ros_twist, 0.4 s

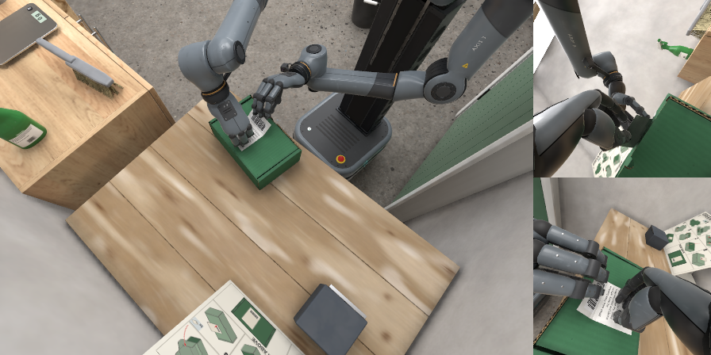R 601 -22 95, -13 -14 -98, 17 97 -16, 11, tips 16 34 123, 25 62 125, 6 60 124, -14 60 121. L 527 -14 111, 80 35 -48, -56 18 -81, 18, tips 17 -38 124, 26 -73 125, 6 -72 126, -15 -69 121. Base. Camera 783 318 754, -20 -27 -94, -76 65 -2

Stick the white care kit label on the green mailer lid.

right_twist: {linear: {x: 0.000, y: -0.001, z: -0.001}, angular: {x: 0.00, y: 0.00, z: 0.00}}
right_gripper: {position: 0.017}
right_thumb: {thumb_x: 0.000, thumb_y: 0.000, thumb_z: 0.000}
right_index: {index_x: 0.000, index_y: -0.005, index_z: -0.001}
right_middle: {middle_x: 0.000, middle_y: 0.002, middle_z: 0.001}
right_ring: {ring_x: 0.000, ring_y: 0.000, ring_z: 0.000}
left_twist: {linear: {x: -0.021, y: 0.002, z: -0.011}, angular: {x: 0.00, y: 0.00, z: 0.00}}
left_gripper: {position: 0.019}
left_thumb: {thumb_x: 0.000, thumb_y: 0.000, thumb_z: 0.000}
left_index: {index_x: 0.000, index_y: -0.002, index_z: 0.000}
left_middle: {middle_x: 0.000, middle_y: -0.005, middle_z: -0.001}
left_ring: {ring_x: -0.001, ring_y: -0.009, ring_z: 0.000}
cmd_vel: {linear: {x: 0.000, y: 0.000}, angular: {z: 0.000}}
